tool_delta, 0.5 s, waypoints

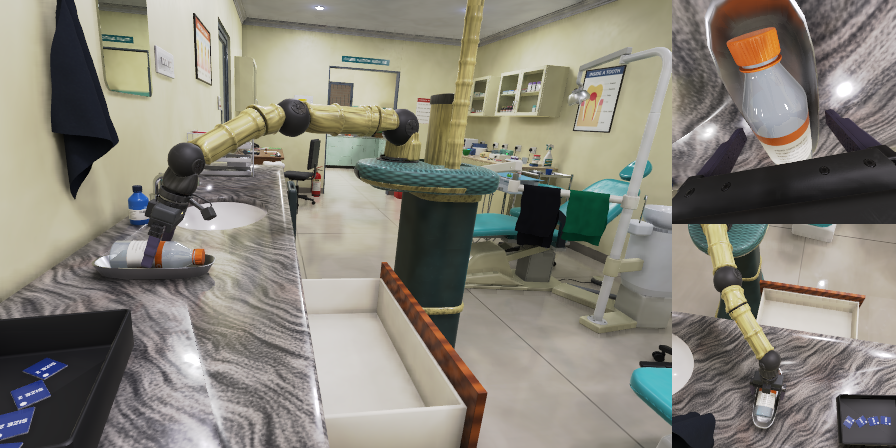R -391 313 796, -33 94 -5, 13 -1 -99, 110. Camera 1265, 2 27 96, 100 -6 0

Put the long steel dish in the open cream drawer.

R503499523
